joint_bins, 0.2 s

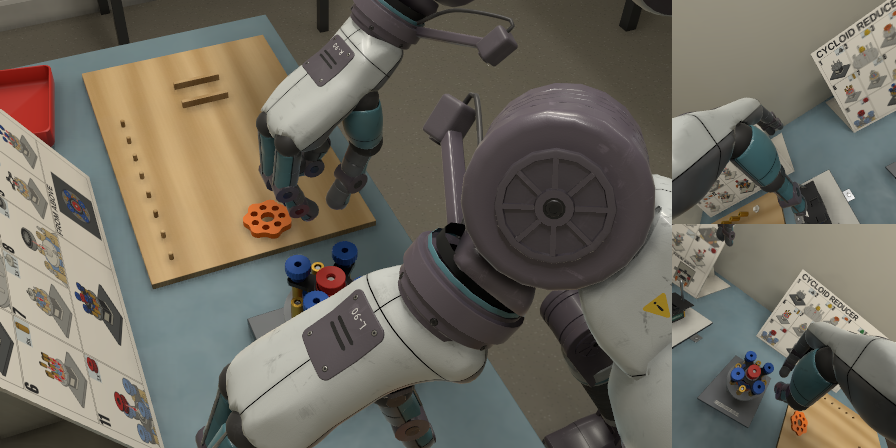R joints 132 39 -82 131 64 -94 86, 617 -15 977, 1 0 -100, 100 7 1, 1, tips 23 41 151, 25 71 152, 9 54 90. L joints 111 57 -48 115 65 -97 47, 734 276 1047, 0 0 -100, -100 0 0, 119, tips 22 14 152, 30 -130 154, 6 -130 154. Torso joints 289. Camera 824 529 1538, -27 -65 -72, -93 37 1

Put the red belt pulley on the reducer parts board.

126 121 126 125 124 126 134 39 127 121 130 127 136 130 128 128 130 128 128 128 128 128 128 128 255 128 128 128 128 128 128 128 128 128 128
